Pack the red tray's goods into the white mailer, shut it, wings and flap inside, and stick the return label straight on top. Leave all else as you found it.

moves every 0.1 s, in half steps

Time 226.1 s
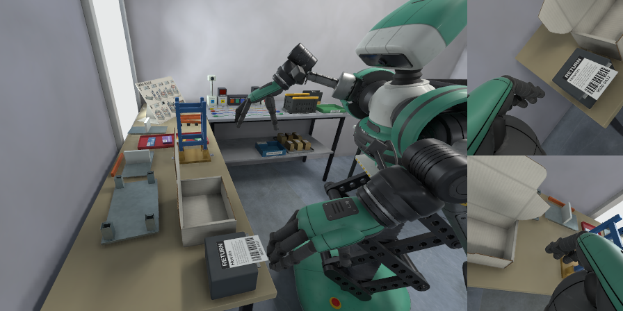C528 R520558406500600500401500513096t515488623i521606624m504606625r487607622l472604602e566525485 L534580307500600500599500486096t515512623i521394624m504394625r487393622l472396602e617589298

hold
R502492500 L500494500
R502478500e508472499 L502480500e500484500
R502462500500500502500e516446499 L502462500500500502500e504466501
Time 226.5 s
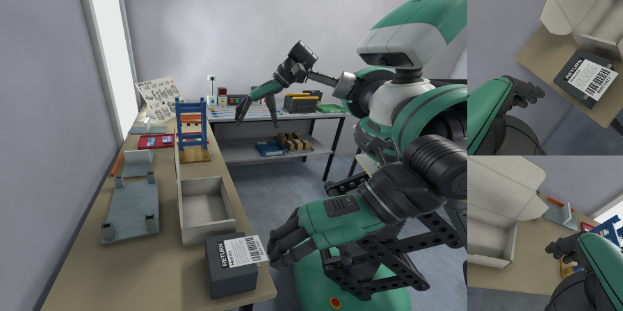C528 R520557406500600500401500513096t515488623i521606624m504606625r487607622l472604602e567524485 L534579307500600500599500486096t515512623i521394624m504394625r487393622l472396602e617589298

R504446499e523430498 L504446499e504450501
R506440501e521432498 L504442499e501444496
R502446500e519438497 L502446500e501446496
R498456500e517446497 L498456502e504452499
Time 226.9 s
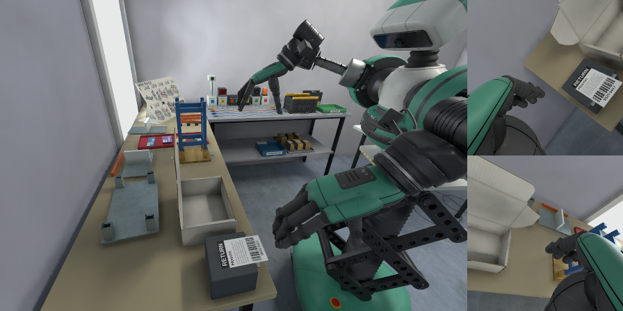C528 R521544406499600500401499513096t515488623i521606624m504606625r487607622l472604602e571510485 L535566307499600500599501486096t515512623i521394624m504394625r487393622l472396602e617578297

R498460500e515448497 L498458500e506454501
R500456500e517446497 L500456500e506452499
R500458502e515448497 L502456500e506452499
R500462502e513452496 L500460500e506454501
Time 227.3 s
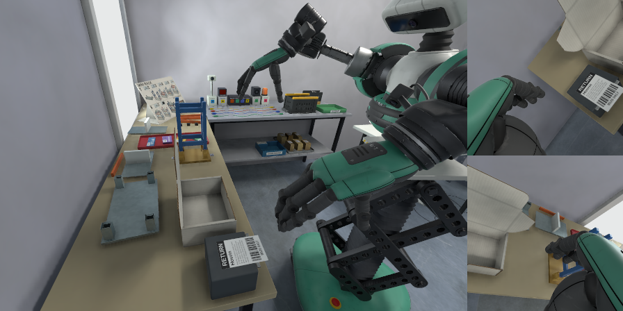C528 R521536406499600500401499513096t515488623i521606624m504606625r487607622l472604602e574499484 L535558307499600500599501486096t515512623i521394624m504394625r487393622l472396602e618568297

R498462502e513450496 L498460500e506454501
R498466500e513452496 L498466500e508456501
R498480500500500498500e509464497 L500480502500500498500e509466504
hold
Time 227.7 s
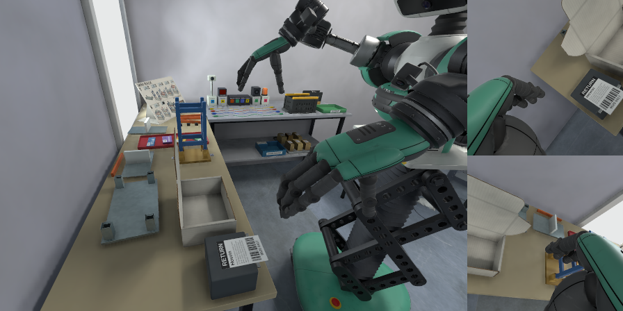C528 R521530406500600500401500513096t515488623i521606624m504606625r487607622l472604602e577490483 L534552307500600500599500486096t515512623i521394624m504394625r487393622l472396602e619559298

hold
hold
hold
hold
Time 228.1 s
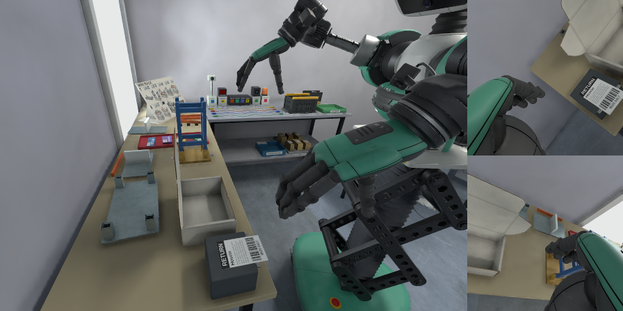C528 R520530406500600500401500513096t515488623i521606624m504606625r487607622l472604602e577490483 L534552307500600500599500486096t515512623i521394624m504394625r487393622l472396602e620559298

R502498500
R502498500498500500500
R505502497494500497500
R510506492489500492500
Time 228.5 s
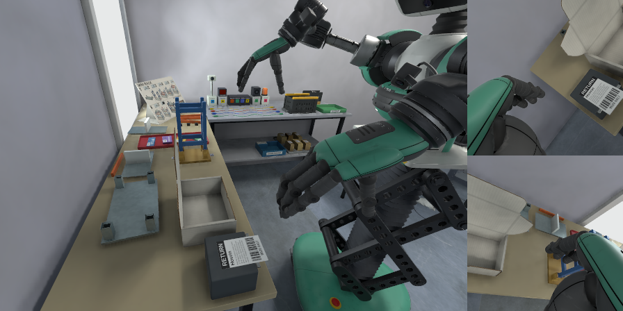C528 R521530406501600498401501513096t515488623i521606624m504606625r487607622l472604602e577490483 L534552307500600500599500486096t515512623i521394624m504394625r487393622l472396602e619559298

R517512485482500487500
R526516480477502482500
R533516475470502476500e501522518
R538514470463504471500e502526523
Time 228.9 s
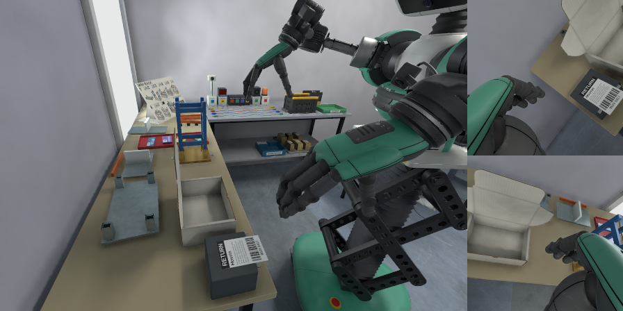C528 R527534400515597480402518513096t515488623i521606624m504606625r487607622l472604602e576494486 L534552307500600500599500486096t515512623i521394624m504394625r487393622l472396602e619559298

R544508467455506466500 L500500500
R551504464450508461500
R553490465445510456500
R555480465440512451500e510550534
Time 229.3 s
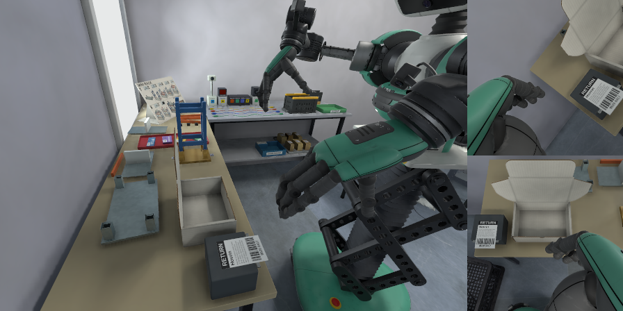C528 R536534393534580451410543508096t515488623i521606624m504606625r487607622l472604602e577503491 L534552307500600500599500486096t515512623i521394624m504394625r487393622l472396602e619559298

R554464469437514444500
R551448479434518437500
R542432491431522433500
R530418505428526426500e532566546
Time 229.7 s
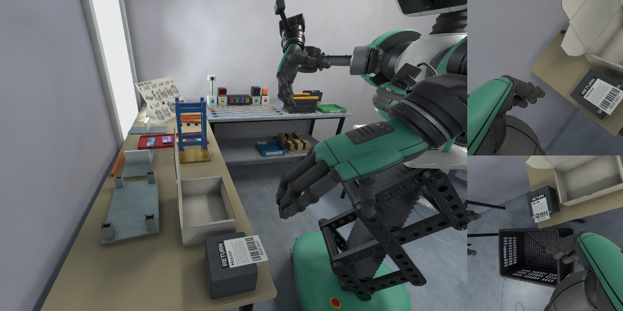C528 R548520386549523416439578487096t515488623i521606624m504606625r487607622l472604602e581515499 L534552307500600500599500486096t515512623i521394624m504394625r487393622l472396602e619559298

R516406523427526420500e540564548
R498400542426528416500e546566547
R482398564426528412500e555566546
R466406587427528406500e561564545
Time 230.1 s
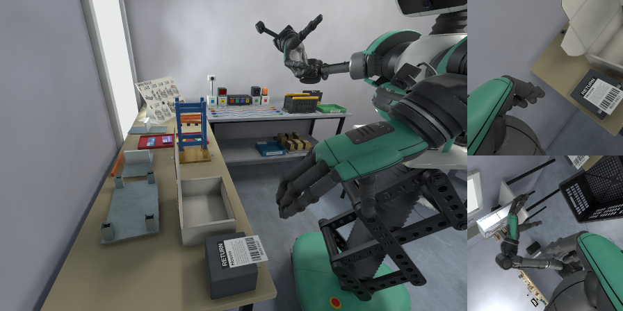C528 R546497396524455414483585450096t515488623i521606624m504606625r487607622l472604602e590528508 L534552307500600500599500486096t515512623i521394624m504394625r487393622l472396602e619559298

R452416609428526402500e569558545
R441432628429524400500e575552544
R434452641429522398500e580544543
R431476648429520396500e584538541
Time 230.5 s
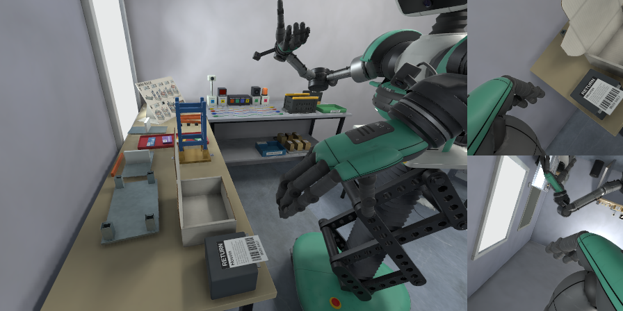C528 R532484423466422448520548415096t515488623i521606624m504606625r487607622l472604602e605537517 L534552307500600500599500486096t515512623i521394624m504394625r487393622l472396602e620559298

R432500652431518396500e587528538
R439522650431516396500e587518536
R447538639433514399500e584508531
R458542622432510402500e571502525
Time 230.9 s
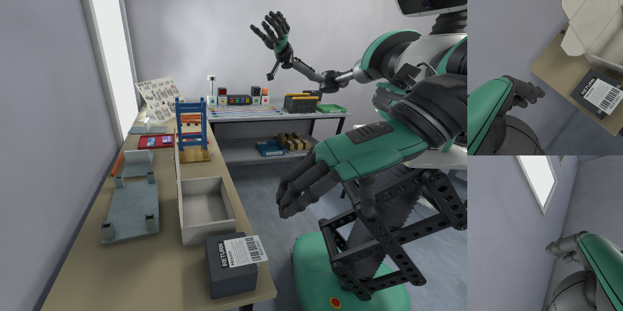C528 R519490454414451486523486404096t515488623i521606624m504606625r487607622l472604602e622540525 L534552307500600500599500486096t515512623i521394624m504394625r487393622l472396602e619559298

R467532604433510411500e554500516
R477532583434508417500
R490536565437504420500
R505546552440500418500e537500507
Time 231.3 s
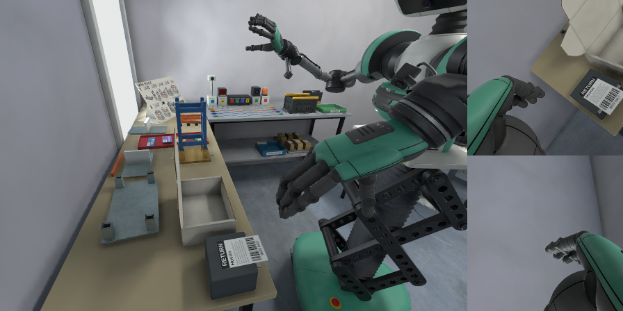C528 R515498470400497500501442419096t515488623i521606624m504606625r487607622l472604602e632540527 L534552307500600500599500486096t515512623i521394624m504394625r487393622l472396602e619559298

R518552548442500416500e538504505
R530552548445502423500e539514499
R539550554450508430500e541518495
R546546551452512437500e544518494
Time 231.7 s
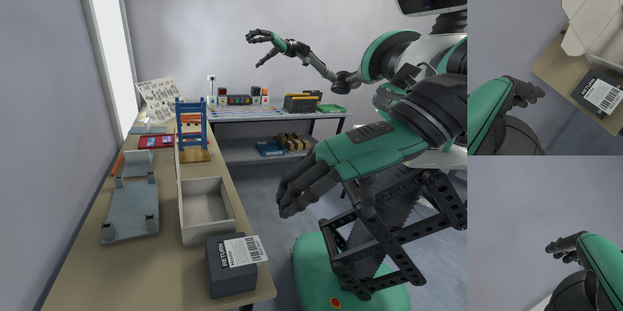C528 R522511481415552491458424451096t515488623i521606624m504606625r487607622l472604602e640541528 L534552307500600500599500486096t515512623i521394624m504394625r487393622l472396602e619559298

R552544548456512439500e543514496
R560542541460512442500e543508496
R565540536463514445500e543504498
R567536532467514445500e541500497
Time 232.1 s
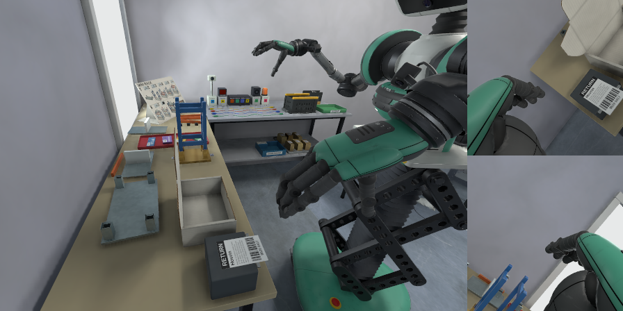C528 R535521488439576479427435477096t515488623i521606624m504606625r487607622l472604602e649543526 L534552307500600500599500486096t515512623i521394624m504394625r487393622l472396602e619559298

R569538535477516447500e538492501
R568538543490520452500e538484503
R564542552503524452500e533478506
R559538557510526455500e527470509
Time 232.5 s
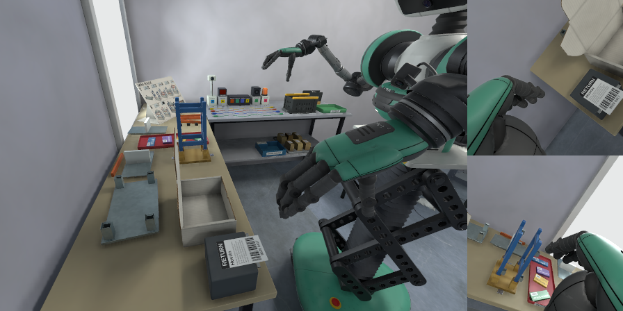C528 R550530497465591480407463493096t515488623i521606624m504606625r487607622l472604602e657542526 L534552307500600500599500486096t515512623i521394624m504394625r487393622l472396602e619559298

R557530557515528460500e523470508
R554526552515528464500e519474507
R551516546514526468500e515476507
R546512539513522472500e513474508
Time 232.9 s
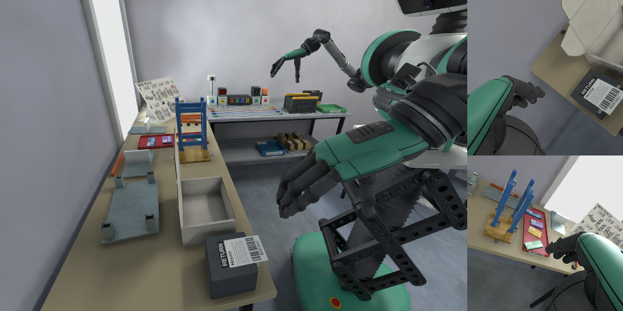C528 R562535507485599492401486509096t515488623i521606624m504606625r487607622l472604602e662537527 L534552307500600500599500486096t515512623i521394624m504394625r487393622l472396602e619559298

R541508534512520478500e511478506
R535506529509518481500e508484503
R528502523509514485500e506486503
R521500518506510489500e504486503
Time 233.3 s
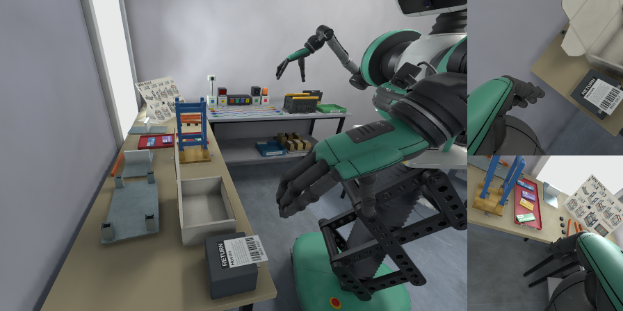C528 R569536512496600498402496519096t515488623i521606624m504606625r487607622l472604602e664534528 L534552307500600500599500486096t515512623i521394624m504394625r487393622l472396602e619559298

R514502511504508491500
R507498505
hold
hold
hold
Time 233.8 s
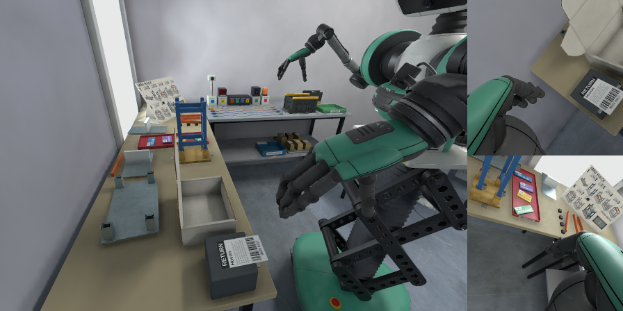C528 R571536513500600500403500523096t515488623i521606624m504606625r487607622l472604602e664533528 L534552307500600500599500486096t515512623i521394624m504394625r487393622l472396602e619559298

B502497502
B505491508
B510482515
B516473523
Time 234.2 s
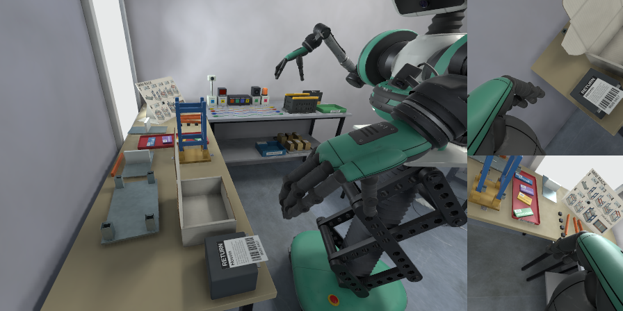C528 R567536515500600500402500520096t515488623i521606624m504606625r487607622l472604602e660533532 L535553308500600501599500489096t515512623i521394624m504394625r487393622l472396602e620559301

R498504510 B521465530
B526458537
B530452542
B534447546
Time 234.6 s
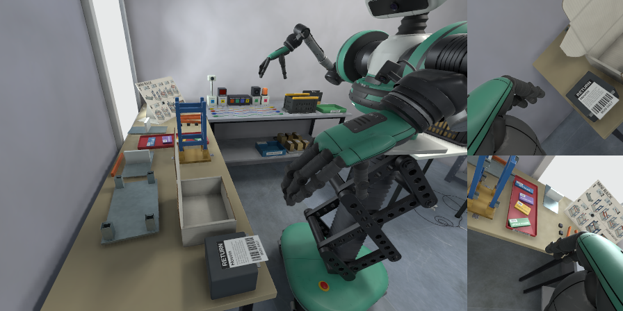C528 R547536526500600500400500509096t515488623i521606624m504606625r487607622l472604602e640533550 L538552316500600500600500500096t515512623i521394624m504394625r487393622l472396602e623559316

B536443550
B538440553
B540438555
B540438555
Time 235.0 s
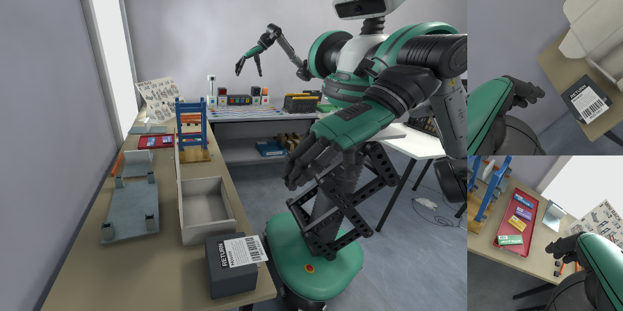C528 R517536536500600500400500494096t515488623i521606624m504606625r487607622l472604602e607533573 L539552328500600500599500514096t515512623i521394624m504394625r487393622l472396602e624559340

B540438555
B538440553
B537443550
B533447546
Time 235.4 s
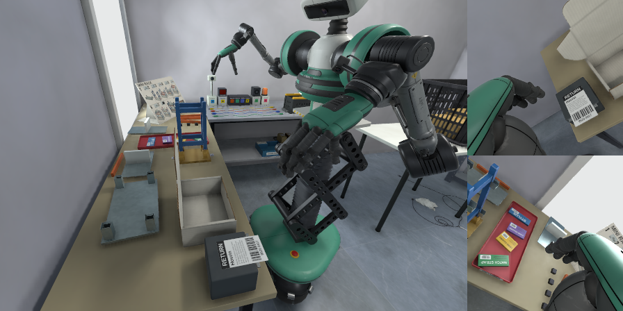C528 R490536542500600500402500481096t515488623i521606624m504606625r487607622l472604602e569533592 L539552337500600500596500527096t515512623i521394624m504394625r487393622l472396602e621559363

B530452542
B525459536
B521466530
B516474523
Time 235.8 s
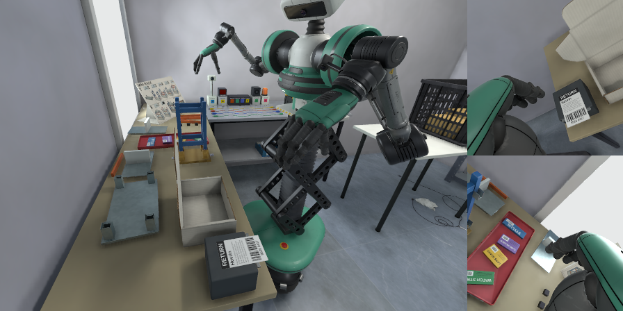C528 R466537543500600500405500470096t515488623i521606624m504606625r487607622l472604602e541533601 L538552346500600500592500538096t515512623i521394624m504394625r487393622l472396602e617559379

B511482516
L505500497 B505491508
hold
hold
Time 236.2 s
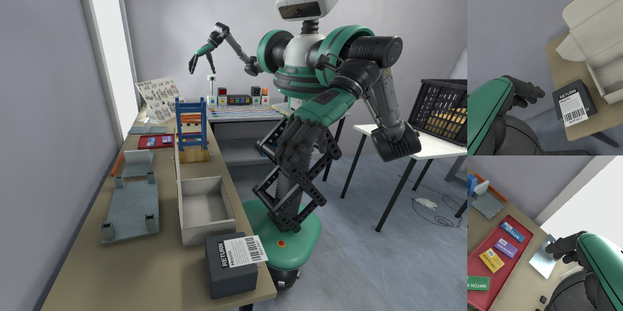C528 R462537543501600500405500468096t515488623i521606624m504606625r487607622l472604602e533533604 L538552347500600500592500540096t515512623i521394624m504394625r487393622l472396602e616559384

hold
hold
hold
hold
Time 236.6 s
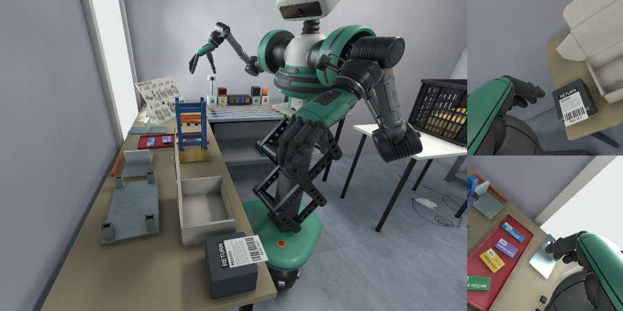C528 R462536543500600500405500468096t515488623i521606624m504606625r487607622l472604602e534533603 L538552347500600500592500540096t515512623i521394624m504394625r487393622l472396602e616559384

hold
hold
hold
Re493516493
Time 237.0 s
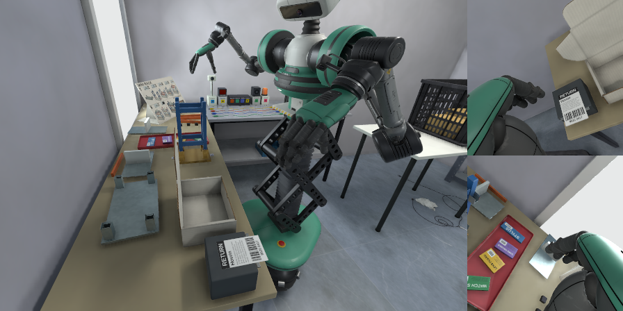C528 R462536543500600500405500468096t515488623i521606624m504606625r487607622l472604602e534533603 L538552347500600500592500540096t515512623i521394624m504394625r487393622l472396602e616559384

Re486530485
Re483536481
Re482536478
Re482536476
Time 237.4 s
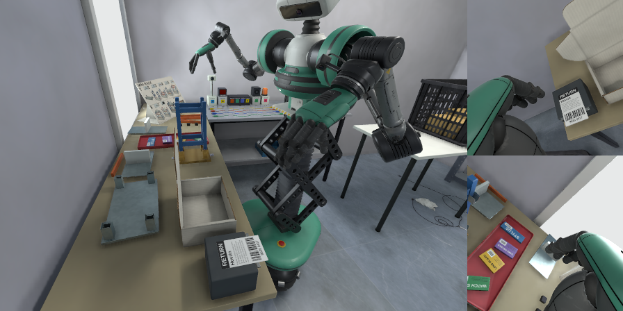C528 R462536543500600500405500468096t515488623i521606624m504606625r487607622l472604602e531539600 L538552347500600500592500540096t515512623i521394624m504394625r487393622l472396602e616559384

Re480538474
R496504499t500505501i500495501m500494500r500494500l500496502e483528479
R489512494t500511501i500489501m500489500r500489500l500492504e490514488
R476524488t500511501i500488501m500488500r500488500l500492504
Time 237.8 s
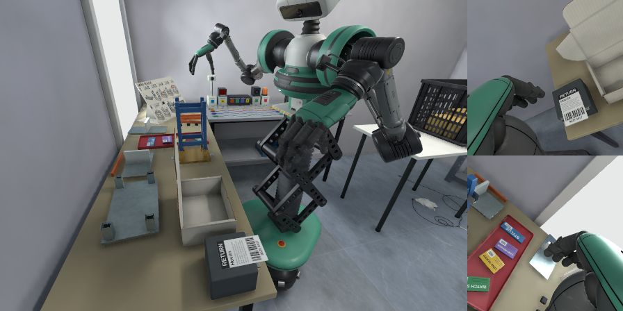C528 R461538542500600500405500468087t515496624i521597626m504598625r488598622l472599605e527545596 L538552347500600500592500540096t515512623i521394624m504394625r487393622l472396602e616559384

R461540479500502500500t500513500i500488500m500488500r500488500
R446558472t500512500i500489500m500488500r500488500l501494503
R433568466500504502500t500512500i500489500m500488500r500488500l501490503
R427574463t500504500i500499500m500499500r500494500l500491502
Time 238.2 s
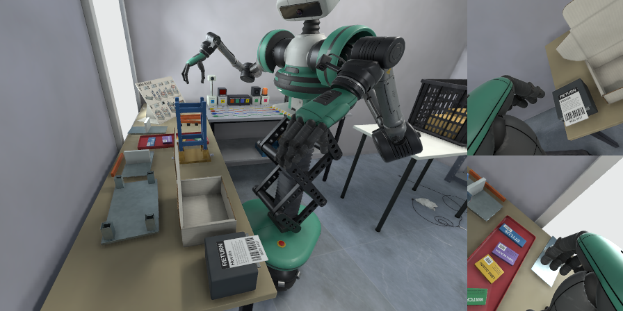C528 R451548537501600500405501469061t515509624i521584626m504585625r488585622l473591608e525542597 L538552347500600500592500540096t515512623i521394624m504394625r487393622l472396602e616559384

R425576462500504502500t501515499i500494500m500497500r500495500l500491501
R425576462t500503500i500496500m500496500r500497500l500497500
R425576462499504504500t500502500m500495500l500497500e456480484
R423576464499504504500t500502500i500498500m500499500e454522461
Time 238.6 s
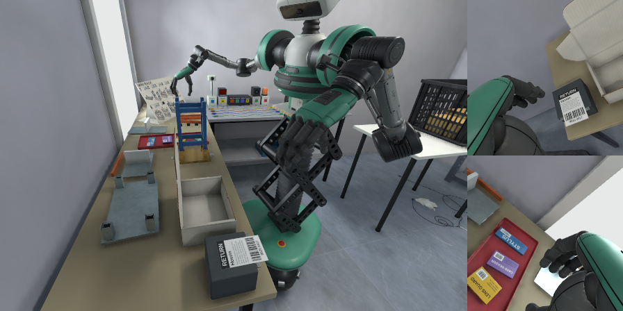C528 R435565529500600501404500472050t515515624i521579626m504581625r488580622l473582609e517535596 L538552347500600500592500540096t515512623i521394624m504394625r487393622l472396602e616559384

R424576462497504504500t500499500i500499500m500498500e457554444
R424578460497504504500
R426576458
R426576458
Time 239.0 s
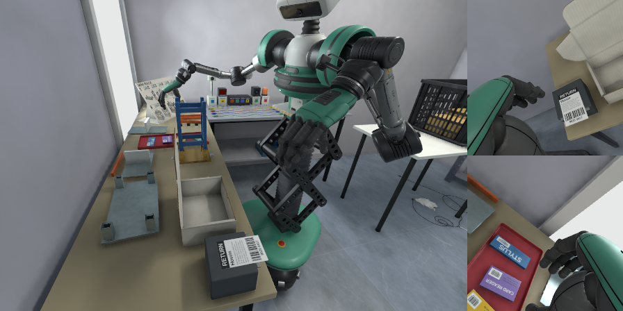C528 R421579522500600500404500474049t515515624i521579626m504579625r488580622l472582609e508546584 L538552347500600500592500540096t515512623i521394624m504394625r487393622l472396602e616559384

R424576458500504502500
R424576460
R424576460499504504500
R429572463
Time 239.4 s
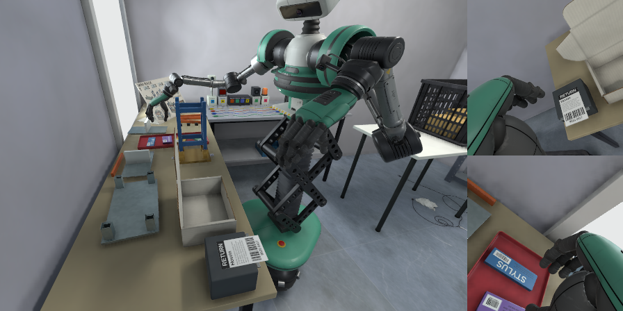C528 R404596514499600500403499476049t515515624i521579626m504579625r488580622l472582609e501553567 L538552347500600500592500540096t515512623i521394624m504394625r487393622l472396602e616559384

R439564467499504504500
R450548473
R465534481
R479520490
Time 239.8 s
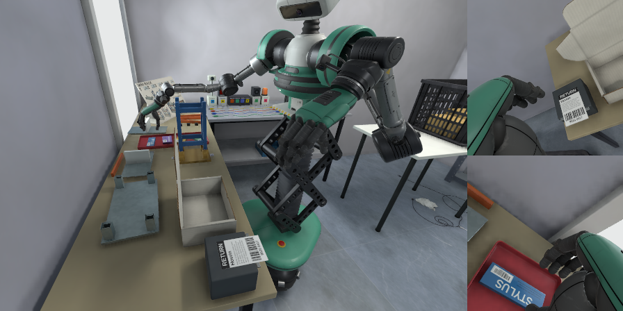C528 R395605509499600500403499477049t515515624i521579626m504579625r488580622l472582609e495554554 L538552347500600500592500540096t515512623i521394624m504394625r487393622l472396602e616559384

hold
hold
hold
hold
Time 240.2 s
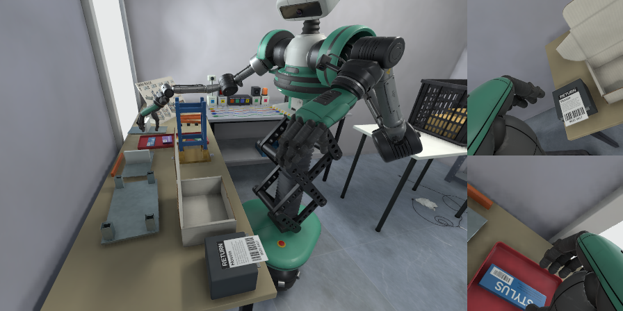C528 R394606509498600500403498477049t515515624i521579626m504579625r488580622l472582609e495554553 L538552347500600500592500540096t515512623i521394624m504394625r487393622l472396602e616559384

R500512498
R501528496
R503546492500502500500
R503554494
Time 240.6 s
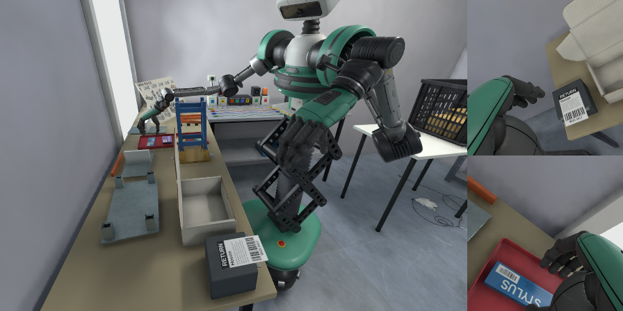C528 R395613508498600500403498478049t515515624i521579626m504579625r488580622l472582609e495555551 L538552347500600500592500540096t515512623i521394624m504394625r487393622l472396602e616559384

R503552494
R500542498
R500532498
R500528500
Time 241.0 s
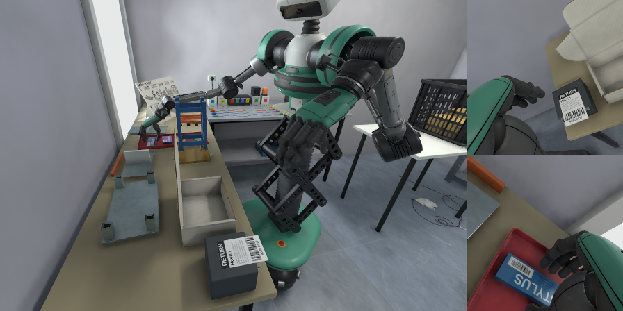C528 R395621507498600500403498478049t515515624i521579626m504579625r488580622l472582609e495556547 L538552347500600500592500540096t515512623i521394624m504394625r487393622l472396602e616559384

R500520500
R500514500
R500508500
hold
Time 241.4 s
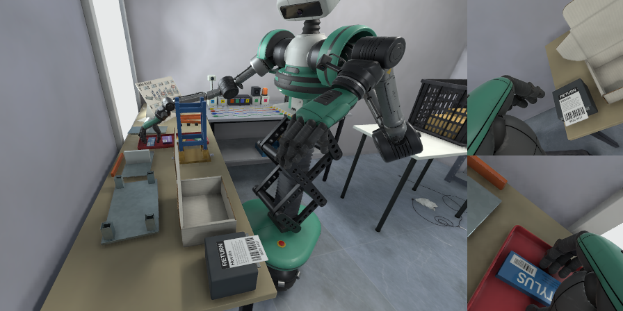C528 R395623507498600499402498478050t515514624i521579626m504579625r488580622l472582609e495556546 L539552347500600500592500540096t515512623i521394624m504394625r487393622l472396602e616559384

hold
R502504500
R502498500t500503500i500497500m500497500r500497500l500498500
Rt500508500i500491500m500491500r500492500l500492500
Rt500512500i500487500m500488500r500488500l500489500
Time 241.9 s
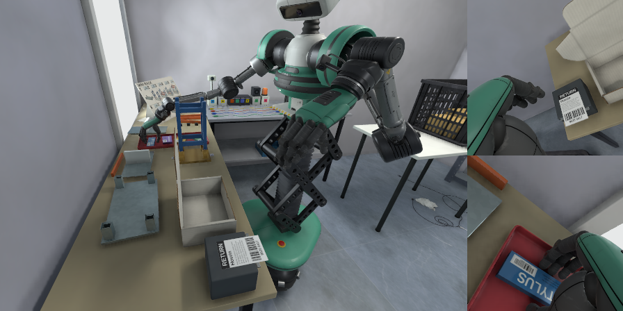C528 R395623507498600500403498478046t515516624i521577626m504577625r488578622l472580609e495556546 L538552347500600500592500540096t515512623i521394624m504394625r487393622l472396602e616559384

Rt500511500i500494500m500493500r500489500l500489500
Rt500499500i500495500m500494500r500495500l500495500
Rt501503499i500496499m500499499r500499500l500495500
Rt501510498i500493498m500498499r500498499
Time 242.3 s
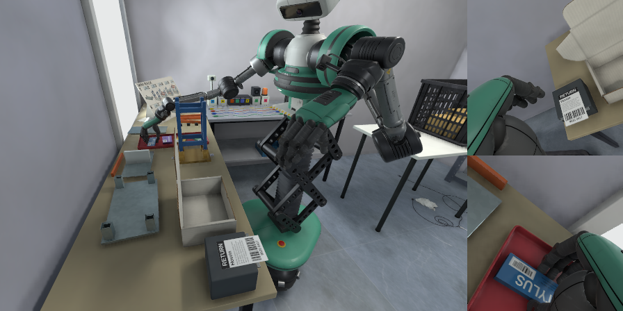C528 R395622507498600500402498478033t515520625i521568626m504568626r488568622l472569609e495556546 L538552347500600500592500540096t515512623i521394624m504394625r487393622l472396602e616559384

Rt501517497i500493498r500497499
Rt501515497i500494498m500498499r500498499
Rt500516497i500492498m500496499l500498500
Ri500491498
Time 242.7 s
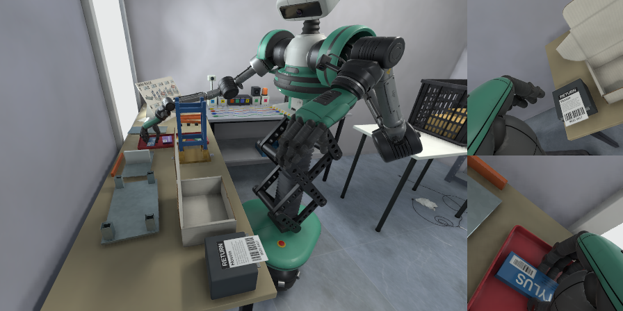C528 R395623507498600500402498478031t516523624i521569625m504569625r487568621l472565609e495557546 L538552347500600500592500540096t515512623i521394624m504394625r487393622l472396602e616559384

hold
R500498500
R500494500
R500486500
R500472500
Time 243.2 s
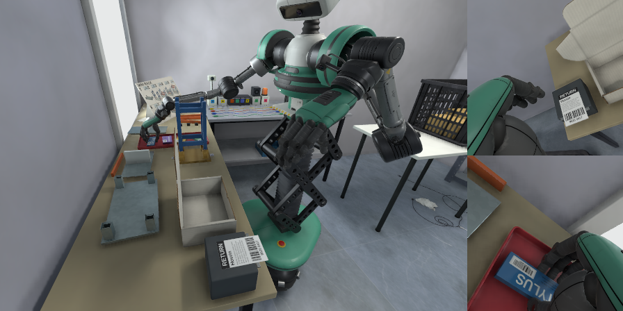C528 R395621507498600500402498478031t515522625i521568626m504569625r487568621l472564609e495556547 L538552347500600500592500540096t515512623i521394624m504394625r487393622l472396602e616559384

R500458500
R500444502
R502436502
R500444500
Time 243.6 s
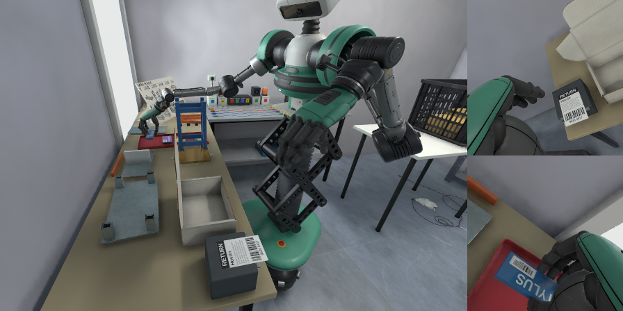C528 R395610508497600500402497478031t515522625i521568626m504569625r487568621l472564609e495555551 L538552347500600500592500540096t515512623i521394624m504394625r487393622l472396602e616559384

R500460500
R500480498
hold
hold
hold
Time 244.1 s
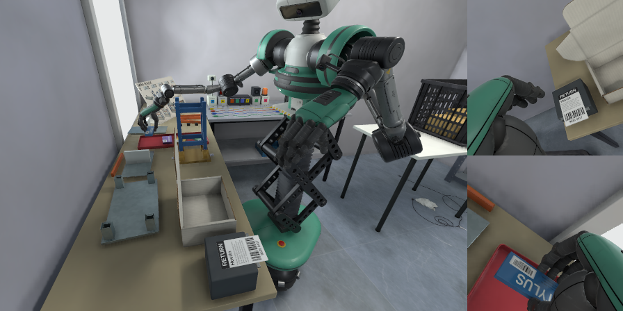C528 R395606507498600500402498478031t515522625i521568626m504569625r487568621l472564609e495555552 L538552347500600500592500540096t515512623i521394624m504394625r487393622l472396602e616559384

R505490497t499515497i499491498
R510476490
R518456479e499494514
R528438468
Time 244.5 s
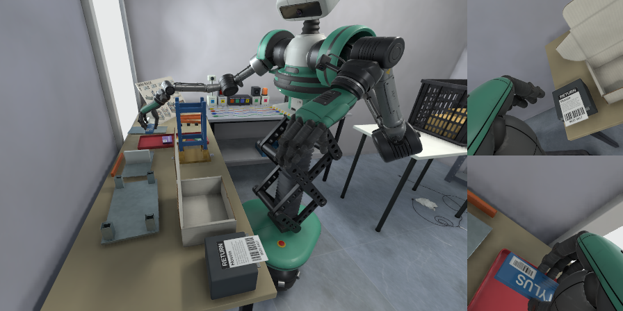C528 R397600504497600500402497478031t515522625i521568626m504569625r487568621l472564609e495554553 L538552347500600500592500540096t515512623i521394624m504394625r487393622l472396602e616559384

R536420458
R541408451
R544402447
R544400447
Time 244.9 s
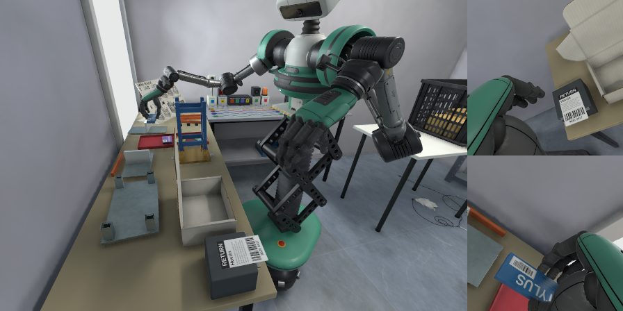C528 R404584496497600500402497478031t515522625i521568626m504569625r487568621l472564609e494553554 L538552347500600500592500540096t515512623i521394624m504394625r487393622l472396602e616559384

R544400447500498498500
R544398447
R544398447
R544400447
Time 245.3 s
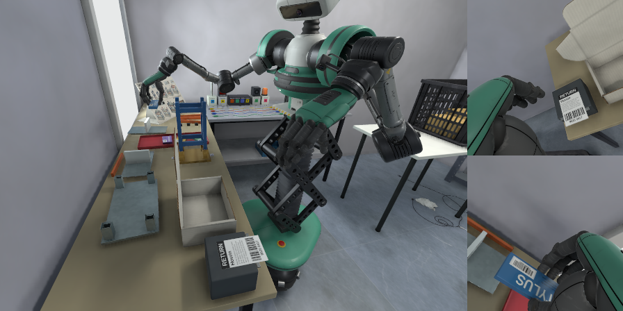C528 R413564485498600500403498478031t515522625i521568626m504569625r487568621l472564609e490549550 L538552347500600500592500540096t515512623i521394624m504394625r487393622l472396602e616559384

R550408448
R556418447500498500500e480474466
R568434447500496500500
R581450447500496498500
